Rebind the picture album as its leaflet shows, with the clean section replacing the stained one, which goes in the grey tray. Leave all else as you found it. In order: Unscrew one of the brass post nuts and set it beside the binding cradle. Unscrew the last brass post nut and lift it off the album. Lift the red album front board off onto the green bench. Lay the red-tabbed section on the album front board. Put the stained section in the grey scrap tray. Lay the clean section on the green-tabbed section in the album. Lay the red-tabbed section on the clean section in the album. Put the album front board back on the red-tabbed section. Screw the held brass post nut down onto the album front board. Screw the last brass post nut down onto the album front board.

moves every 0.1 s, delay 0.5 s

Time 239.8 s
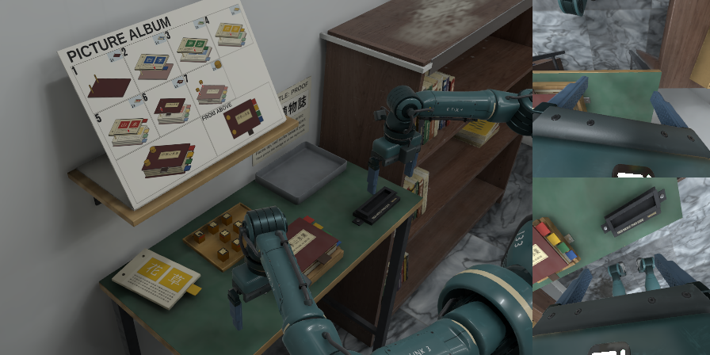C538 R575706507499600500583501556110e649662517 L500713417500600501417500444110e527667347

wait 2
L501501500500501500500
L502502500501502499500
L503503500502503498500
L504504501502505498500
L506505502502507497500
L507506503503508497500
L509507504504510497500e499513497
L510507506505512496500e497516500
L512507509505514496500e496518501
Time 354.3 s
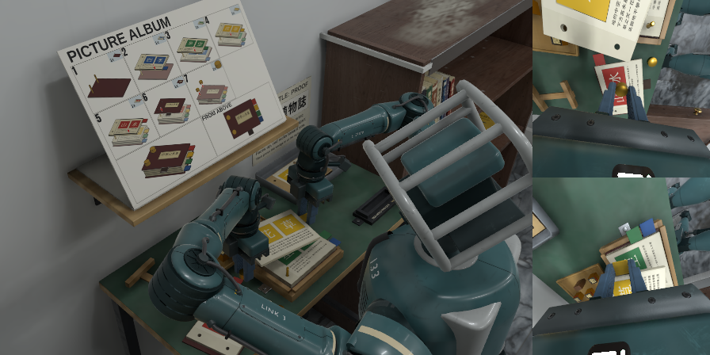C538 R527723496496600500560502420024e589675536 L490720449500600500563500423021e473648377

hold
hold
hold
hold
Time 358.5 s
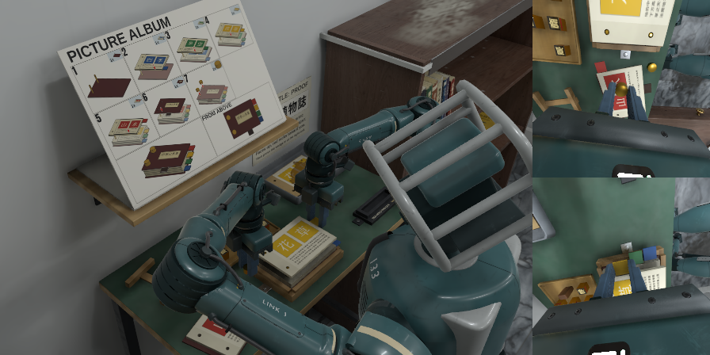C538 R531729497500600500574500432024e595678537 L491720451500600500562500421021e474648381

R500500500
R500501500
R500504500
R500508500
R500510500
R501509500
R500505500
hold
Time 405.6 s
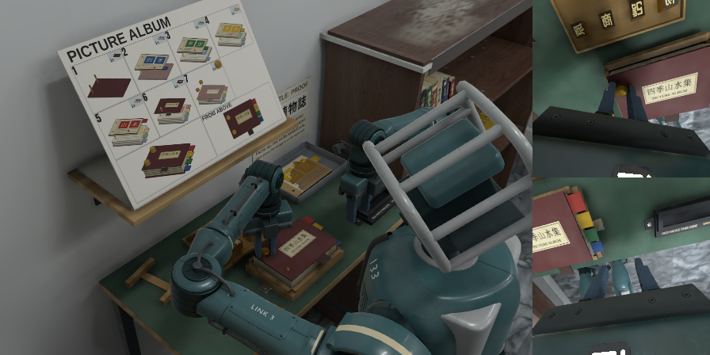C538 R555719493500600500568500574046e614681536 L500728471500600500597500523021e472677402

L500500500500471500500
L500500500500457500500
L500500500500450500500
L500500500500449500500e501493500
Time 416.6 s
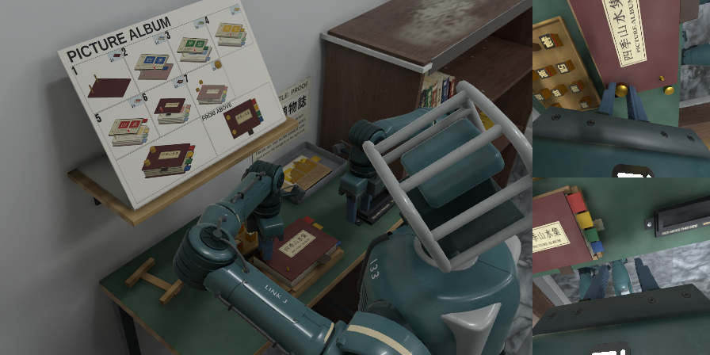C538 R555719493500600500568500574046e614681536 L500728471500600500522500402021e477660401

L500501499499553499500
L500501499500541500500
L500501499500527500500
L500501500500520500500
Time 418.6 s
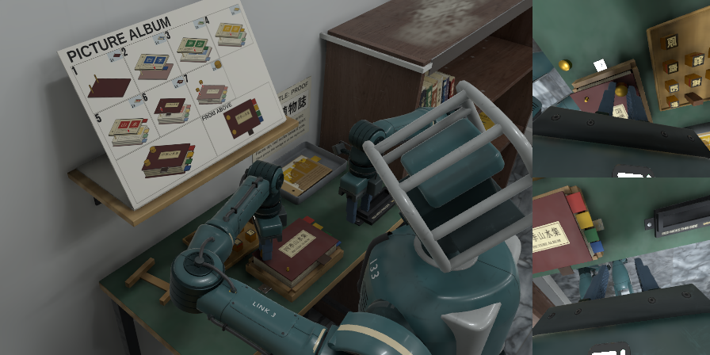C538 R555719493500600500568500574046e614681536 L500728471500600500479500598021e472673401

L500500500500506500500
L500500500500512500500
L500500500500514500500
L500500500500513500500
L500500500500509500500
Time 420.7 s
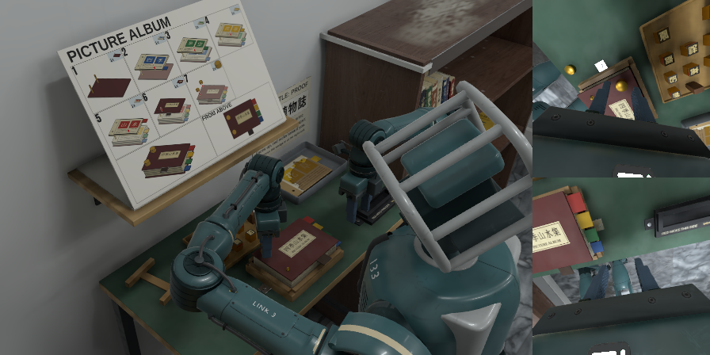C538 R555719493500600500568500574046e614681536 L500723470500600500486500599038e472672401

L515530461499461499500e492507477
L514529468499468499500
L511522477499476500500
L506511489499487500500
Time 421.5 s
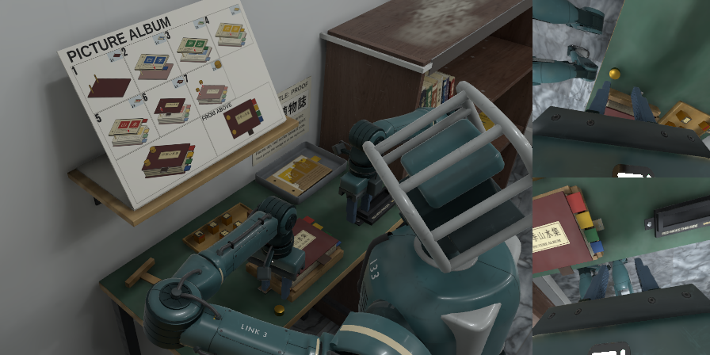C538 R555719493500600500568500574046e614681536 L506733445500600501411500546038e465672382

L500511500
L500513500
L500511500
L500509500
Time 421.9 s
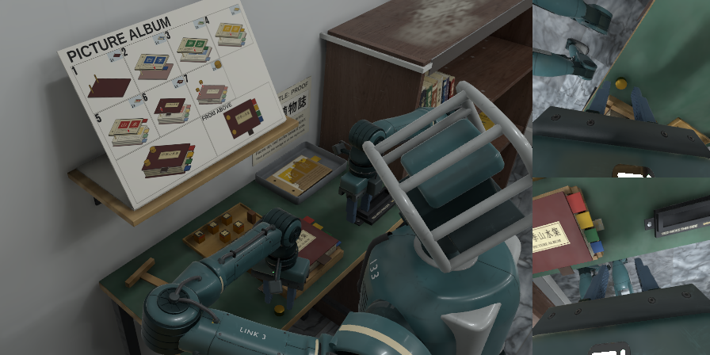C538 R555719493500600500568500574046e614681536 L508736442500600500406500535038e465672381

L500507499
L500504500
hold
L500500500
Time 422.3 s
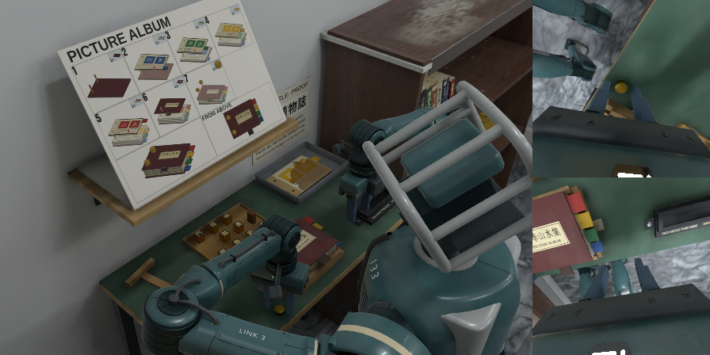C538 R555719493500600500568500574046e614681536 L508740442500600500406500535038e464675381

hold
L500500500500499500462
L500500500
hold
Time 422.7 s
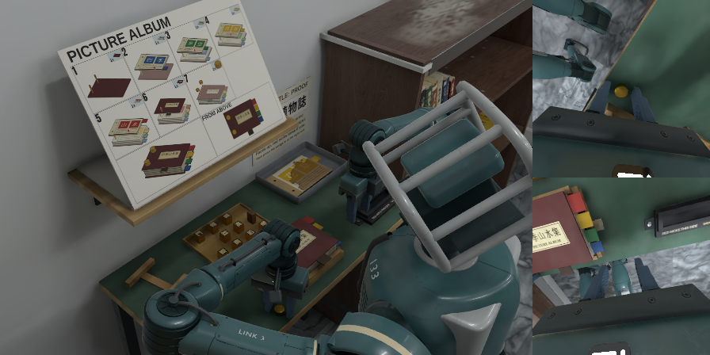C538 R555719493500600500568500574046e614681536 L508742442500600500406500535038e464676382

hold
hold
hold
L500499500
L500495500
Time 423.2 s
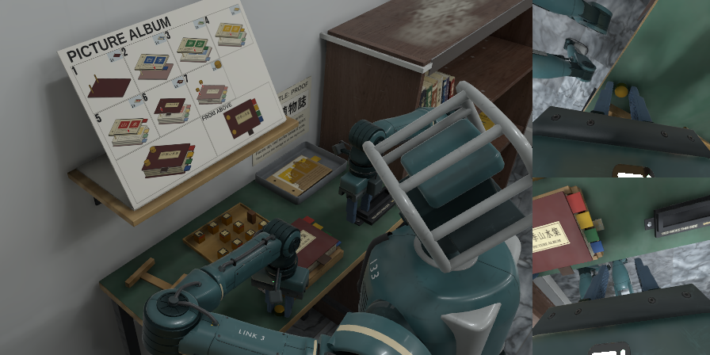C538 R555719493500600500568500574046e614681536 L508742442500600500406500534025e464676382

L500490500
L500487500
L500488500
L500492500
hold
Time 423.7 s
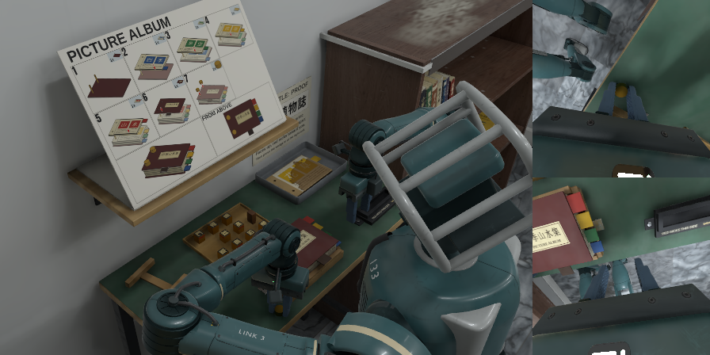C538 R555719493500600500568500574046e614681536 L508742442500600500406500534021e464676382

hold
hold
L499497501500490500500
L498493502500478500500e501492499
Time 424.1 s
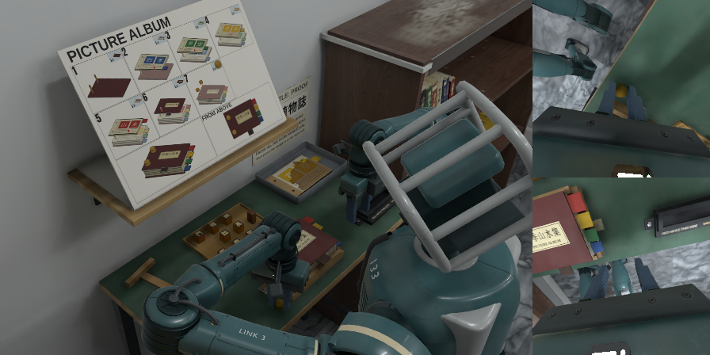C538 R555719493500600500568500574046e614681536 L508737442500600500406500534021e464674381

L497489504500466499500e502488499
L496487505500457499500e502487498
L497486506500452500500
L498486506500450500500
L498486507500450500500
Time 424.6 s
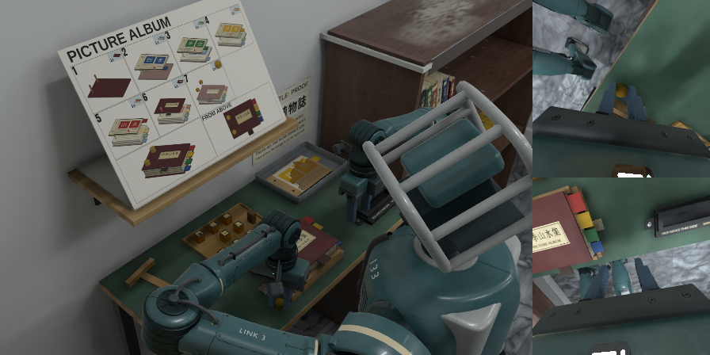C538 R555719493500600500568500574046e614681536 L508736442500600500404500529021e464673381

L498486508500449500500e505484503
L500488510500449500500e507483506
L502490511500449500500e508484508
L503492514500449500500
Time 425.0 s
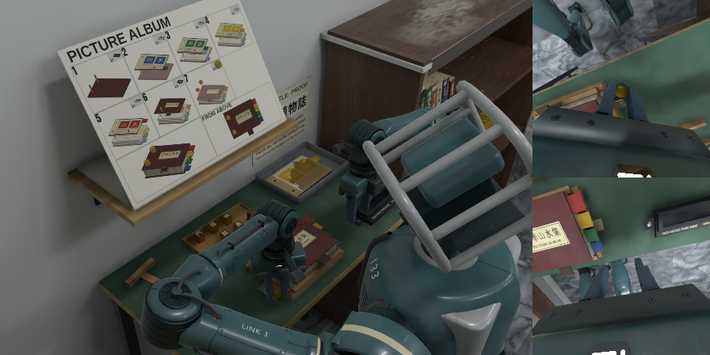C538 R555719493500600500568500574046e614681536 L506731444501600500405501469021e465668381

L505494516500451500500
L507497517500452500500
L508499517500455500500e512487517
L507500515500465500500
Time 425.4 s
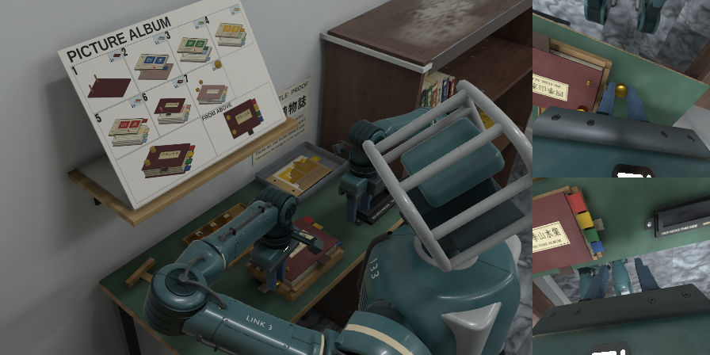C538 R555719493500600500568500574046e614681536 L506725447501600501451501413021e468662382

L505500510500476501500
L502500505500487500500
hold
hold
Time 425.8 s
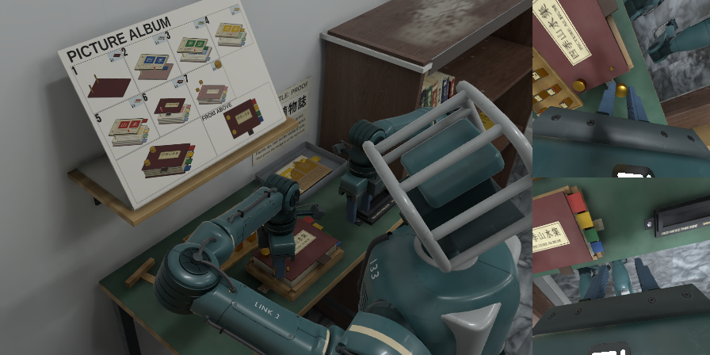C538 R555719493500600500568500574046e614681536 L508723454500600501523501403021e472657388

hold
hold
hold
hold
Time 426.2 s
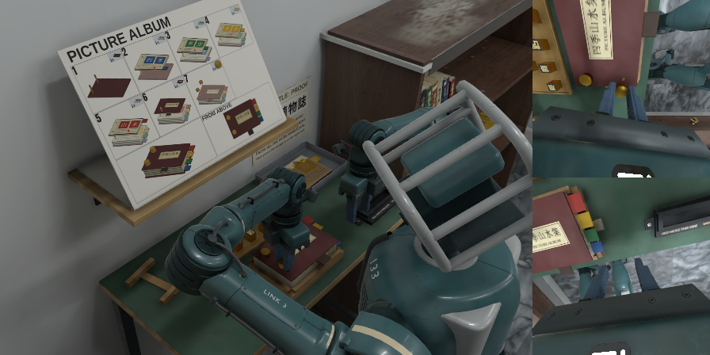C538 R555719493500600500568500574046e614681536 L510723458500600501558501419021e475653393

L504503502
L508505503
L507506503
L504506502
L502504501
L501502500
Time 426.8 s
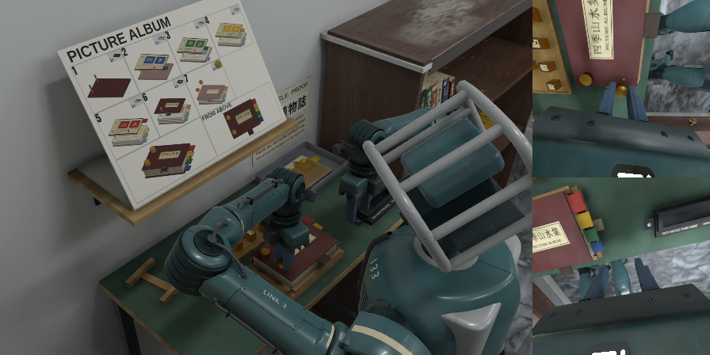C538 R555719493500600500568500574046e614681536 L510723458500600501558501419021e475653393

hold
hold
hold
L499500500
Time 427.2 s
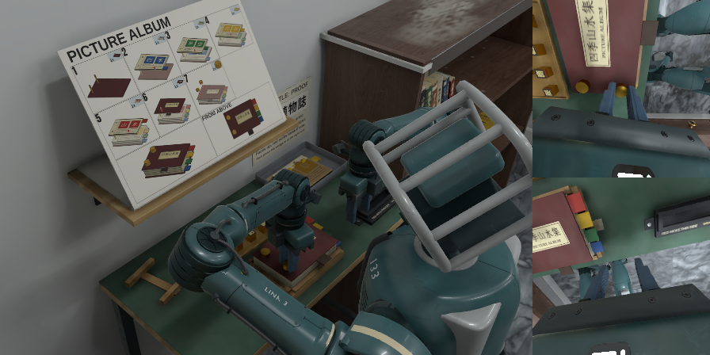C538 R555719493500600500568500574046e614681536 L513725460500600501558500419021e476654396

L499501500
L499502500
L500502500
L500503500
L500503500
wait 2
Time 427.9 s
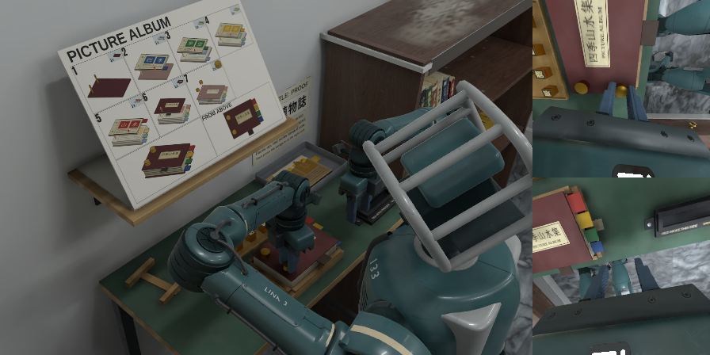C538 R555719493500600500568500574046e614681536 L513726460500600501558500419021e476655396

hold
L500501500500504501500
L500501500500512501500
L500501500500530500500
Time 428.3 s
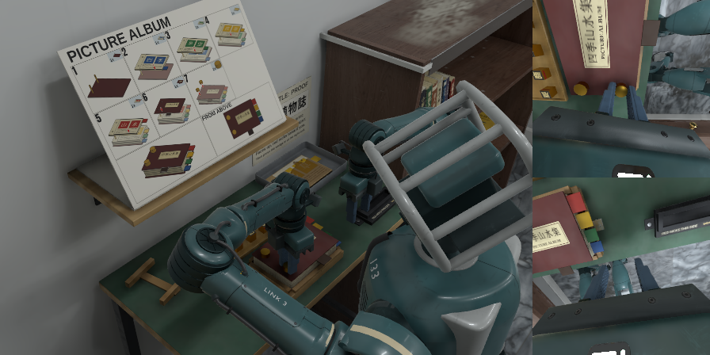C538 R555719493500600500568500574046e614681536 L513727460500600501558500419021e476655396

L500501500500546500500e495510500
L500501500500554500500
L500501500500555500500
L500501500499556499500e496511500
L500501500499555499500
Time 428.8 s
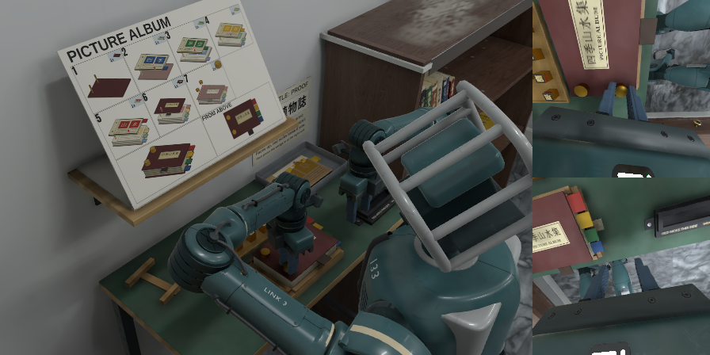C538 R555719493500600500568500574046e614681536 L513727460500600501552501414021e476656396

L500501500500556500500
L500501500500555500500
L500501500500555500500e497509500
L500501500500556500500
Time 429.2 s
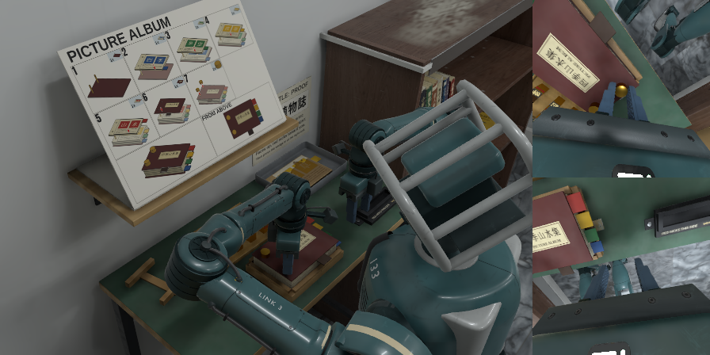C538 R555719493500600500568500574046e614681536 L513727459500600501480501402021e473661396

L500501500500555500500
L500501500500555499500e498510501
L501501500499555499500
L501501500499555500500
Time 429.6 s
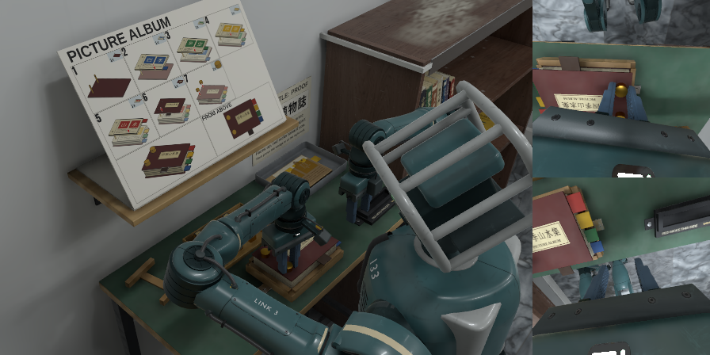C538 R555719493500600500568500574046e614681536 L513727459500600500414500449021e472666397

L501501500500556499500e499507501
L501501500500556499500
L501501500500555499500
L501501500500555499500e499505500
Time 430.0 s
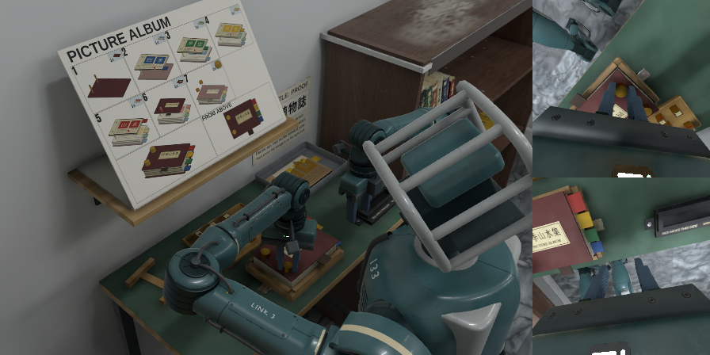C538 R555719493500600500568500574046e614681536 L513727459500600500404500529021e471670397

L501501500499556500500
L501501500499556500500
L501501500500556499500
L501501500500555499500
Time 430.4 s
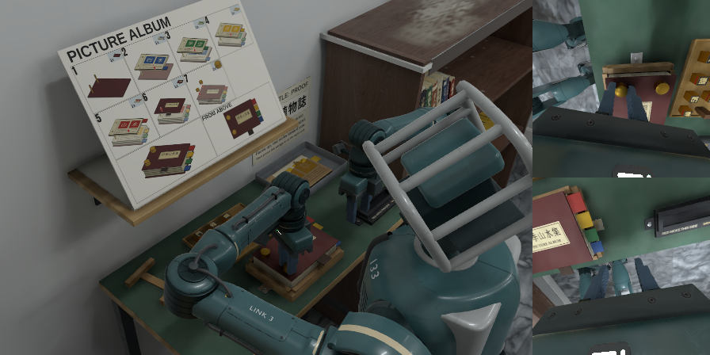C538 R555719493500600500568500574046e614681536 L513727459500600500456500590021e470673398

L501501500500556500500e500504501
L501501500500556499500
L501501500500555499500
L500501500500551500500
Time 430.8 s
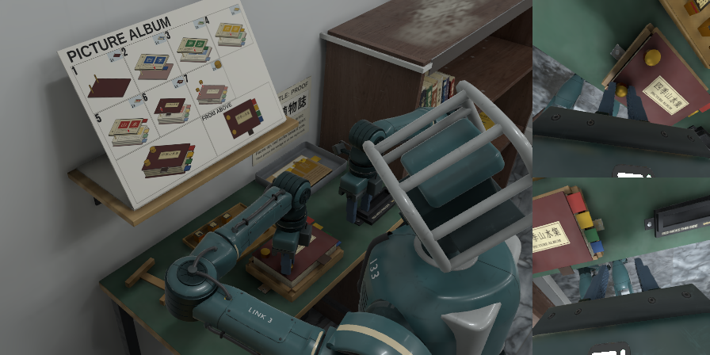C538 R555719493500600500568500574046e614681536 L513727460499600500536501593021e470675398

L500501500500533500500
hold
L500501500500502500500
hold
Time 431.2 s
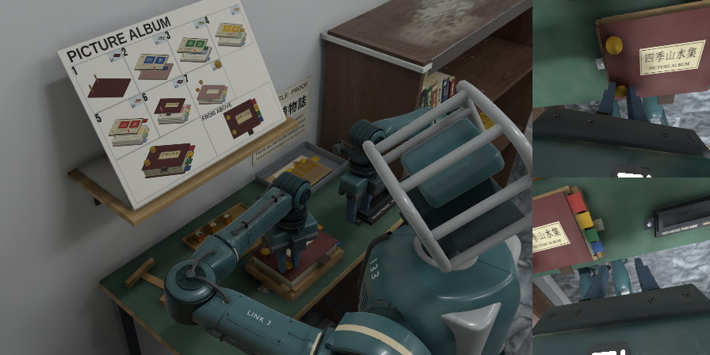C538 R555719493500600500568500574046e614681536 L513727460499600500593501536021e470678398

hold
L500501500500495500511
L500501500500487500500e500495499
L500501500500470500500
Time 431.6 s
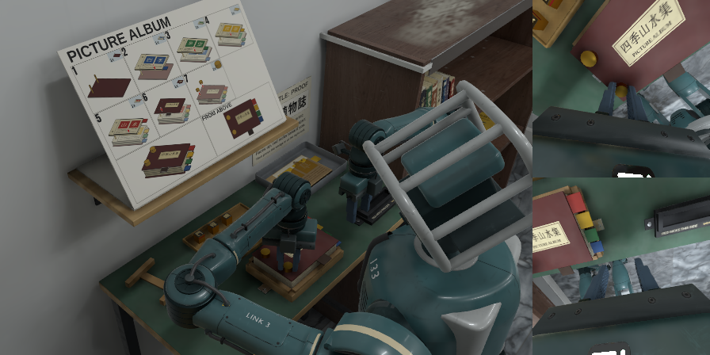C538 R555719493500600500568500574046e614681536 L513727460499600501599501488021e470680398

L500500500500453500500
L500500500500446500500
L500500500500445500500e500495499
L500500500500445500500
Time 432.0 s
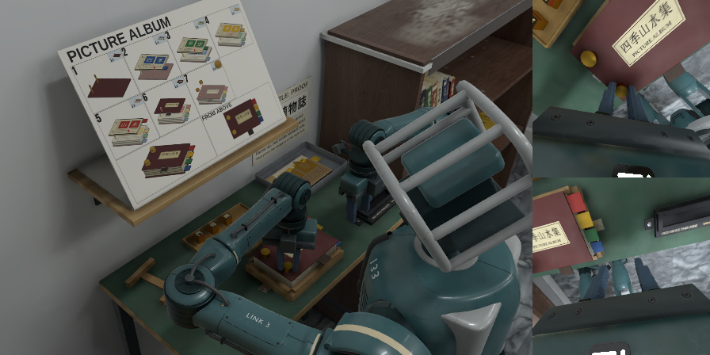C538 R555719493500600500568500574046e614681536 L513727460499600500599501490024e470680398

L500500500500445500500
L500500500500445501500e501493500
L500500500500444501500
L500499500500445500500e501492499
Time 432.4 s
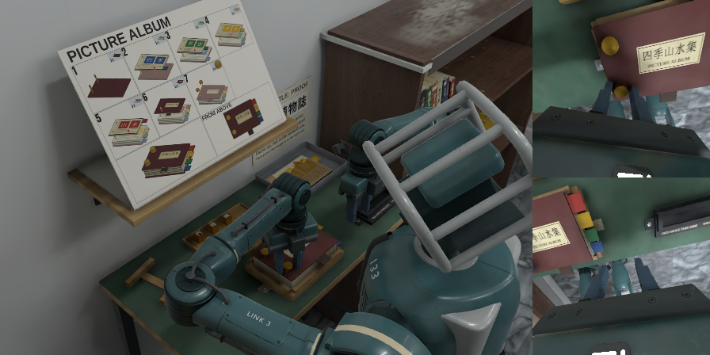C538 R555719493500600500568500574046e614681536 L513728459499600500588500548032e470678398

L500500500500444500500
L500500500500444500500
L500500500500445500500e501492499
L500500500500445500500
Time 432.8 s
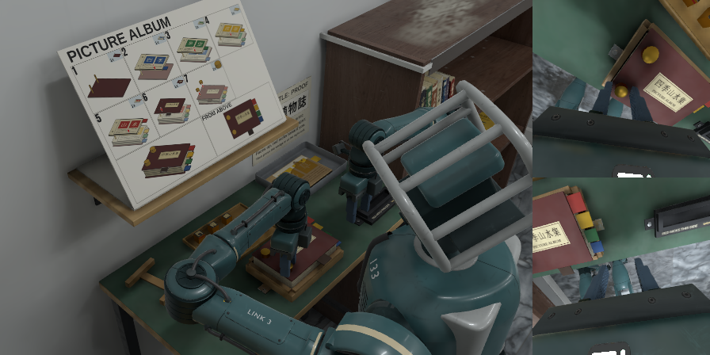C538 R555719493500600500568500574046e614681536 L513728459500600500524500597032e470676398

L500500500500444500500
L500500500500444500500e502491499
L500500500500444500500
L500500500500444500500
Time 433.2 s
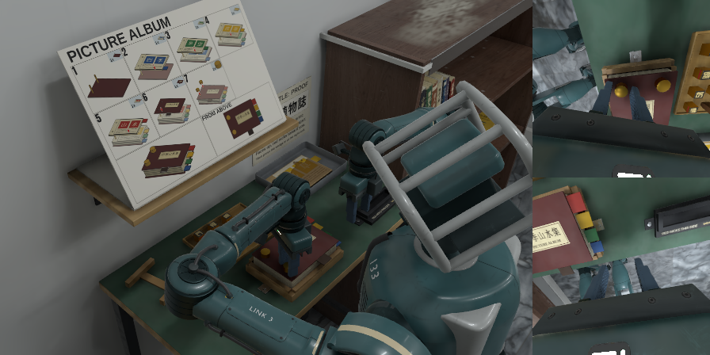C538 R555719493500600500568500574046e614681536 L513728460500600500445500583032e471673398

L500500499500445500500e502490499
L500500500500445501500
L500500500500444500500
L500500500500444500500e503490499
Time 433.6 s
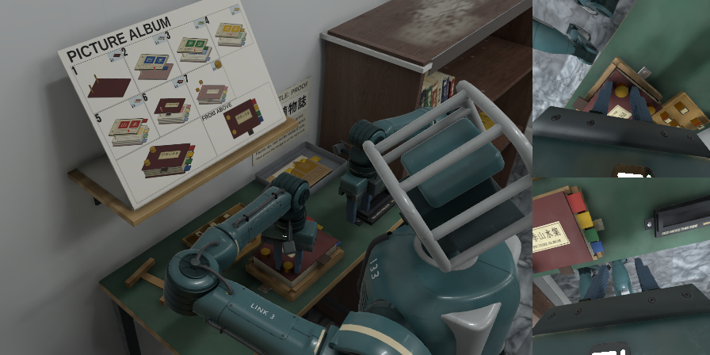C538 R555719493500600500568500574046e614681536 L513728460501600500401501516032e471669397

L499500500500445500500
L500500500500445500500e505487500
L500500500500444500500
L500499500500445501500
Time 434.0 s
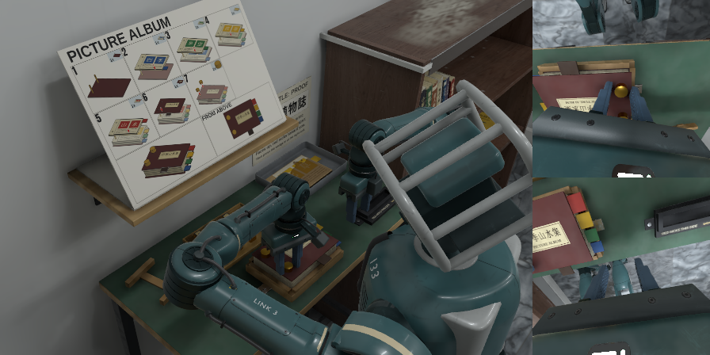C538 R555719493500600500568500574046e614680536 L513728459500600500421500438032e472665397

L500500500500448500500
L500500500500467500500
hold
hold
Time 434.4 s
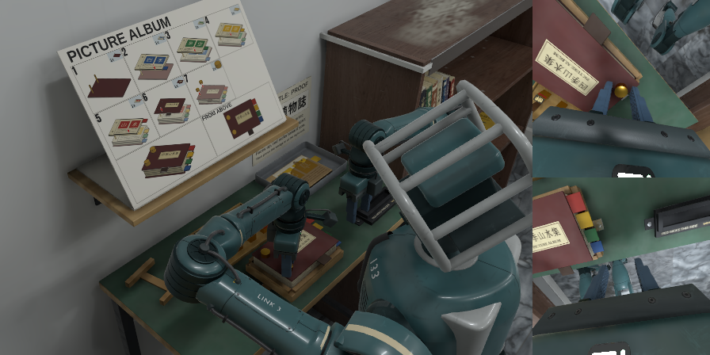C538 R555719493500600500568500574046e614681536 L513728459500600500492500400032e473661396

hold
L500500500500505500468
L500500500500513500500e500500500
L500500500500530500500
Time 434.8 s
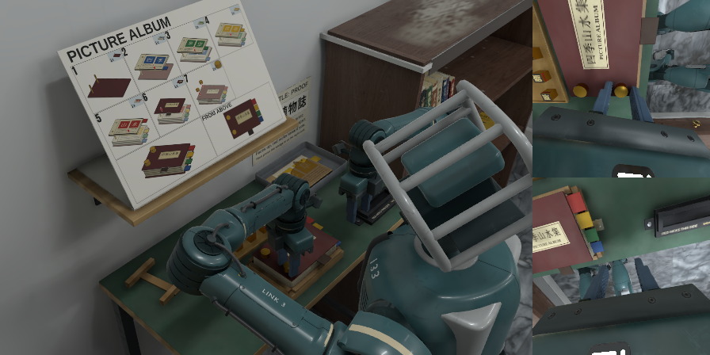C538 R555719493500600500568500574046e614681536 L513728459500600500558500418032e475657396

L500500500500546500500
L500500500500553499500
L500500500500555499500e496511500
L500500500500555500500
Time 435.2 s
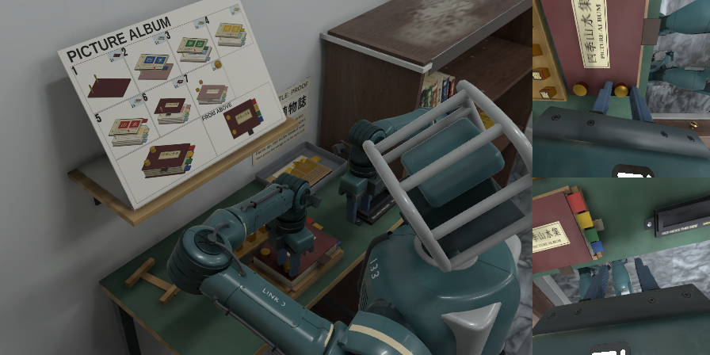C538 R555719493500600500568500574046e614681536 L513728459500600500556500417028e475657397

L500500500500556500500
L500500500500556499500e497510501
L500500500500556499500
L500500500500555500500
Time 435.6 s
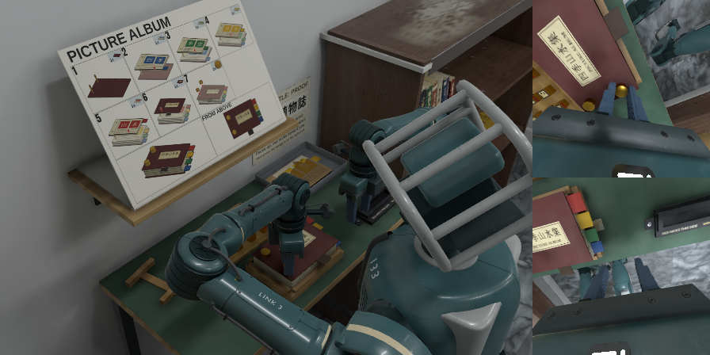C538 R555719493500600500568500574046e614681536 L513728459500600500500500400021e473661397

L500500500500555500500
L500500500500555499500e499507501
L500500500500556499500
L500500500500556500500
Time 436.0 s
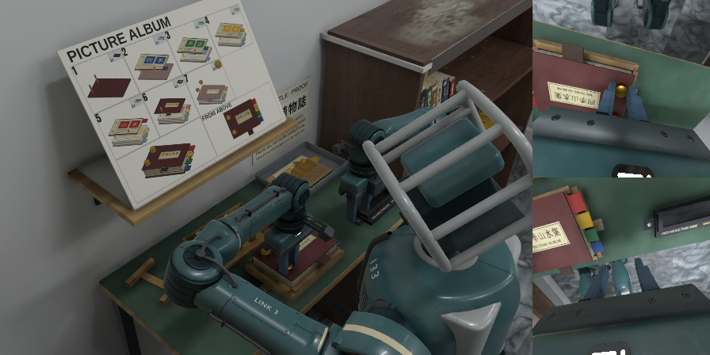C538 R555719493500600500568500574046e614681536 L513728460500600500426500433021e472665397

L500500500500556499500
L500500500500555499500e499505500
L500500500500556500500
L500500500500556500500
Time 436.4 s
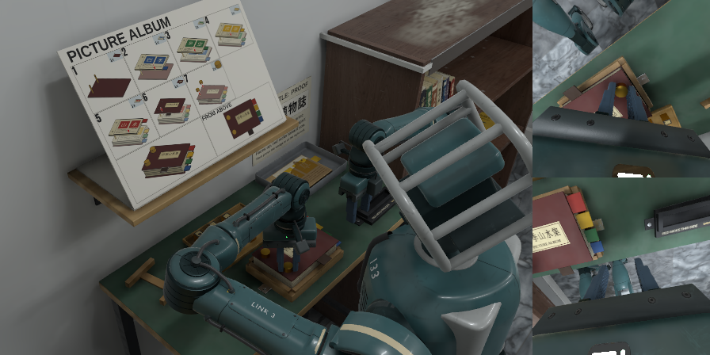C538 R555719493500600500568500574046e614681536 L513728460500600500400500508021e471669397

L500500500500555500500
L500501500500556500500
L500501500500555500500e500504501
L500501500500556500500
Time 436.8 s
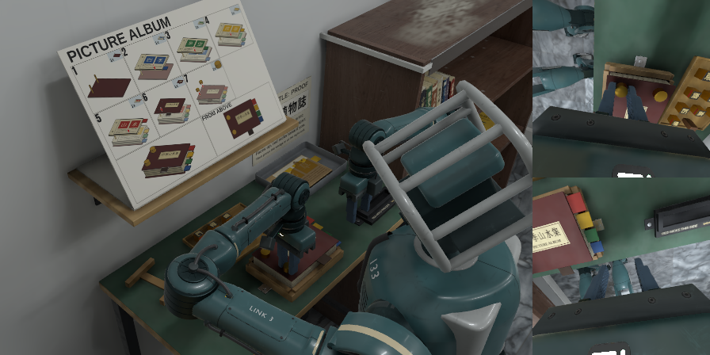C538 R555719493500600500568500574046e614681536 L513728459500600500438500579021e470673397

L500501500500555500500
L500501500499556500500
L500501500499555500500e500503501
L500501500500555499500
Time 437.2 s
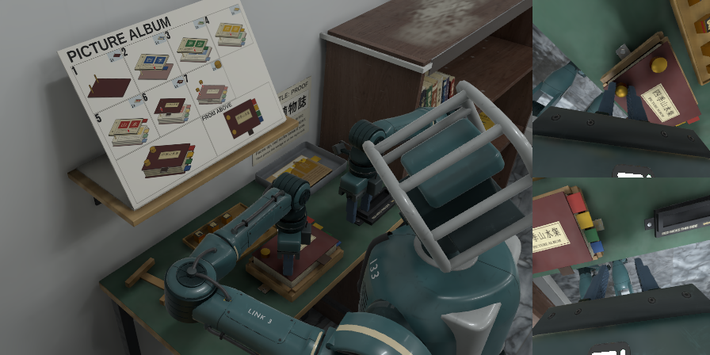C538 R555719493500600500568500574046e614681536 L513728459500600500516500599021e470676398

L500501500500552499500
L500501500500533500500
L500501500500512500500
hold
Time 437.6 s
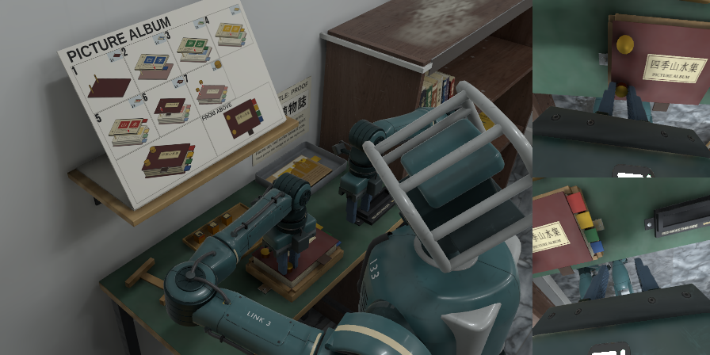C538 R555719493500600500568500574046e614681536 L513728459499600500584501555021e470678398

hold
L500500500500495500511
L500500500500487500500
L500500500500470500500e500495499
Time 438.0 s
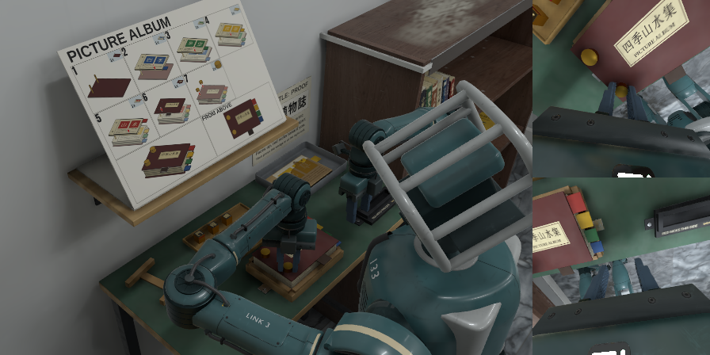C538 R555719493500600500568500574046e614681536 L513728459499600500599501489021e470680398

L500500500500454500500
L500500500500446500500
L500500501500444500500e500494499
L500500500500444501500
